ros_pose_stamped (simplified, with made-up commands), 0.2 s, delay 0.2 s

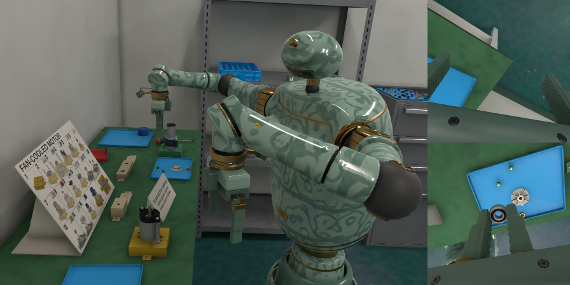R 424 -552 199, -1 -1 -100, -38 -92 1, 19. L 480 287 269, 0 0 -100, 0 100 0, 110. Base. Camera 749 907 672, -34 -88 -33, -94 34 5
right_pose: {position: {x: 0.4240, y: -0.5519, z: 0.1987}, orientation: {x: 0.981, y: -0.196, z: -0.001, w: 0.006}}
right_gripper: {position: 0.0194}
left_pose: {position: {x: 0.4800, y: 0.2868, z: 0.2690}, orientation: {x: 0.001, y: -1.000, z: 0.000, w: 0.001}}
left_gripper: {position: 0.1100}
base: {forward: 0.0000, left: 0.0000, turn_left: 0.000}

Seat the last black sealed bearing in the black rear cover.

right_pose: {position: {x: 0.4569, y: -0.4337, z: 0.1985}, orientation: {x: 0.982, y: -0.188, z: -0.001, w: 0.000}}
right_gripper: {position: 0.0116}
left_pose: {position: {x: 0.4801, y: 0.2870, z: 0.2690}, orientation: {x: 0.001, y: -1.000, z: 0.000, w: 0.000}}
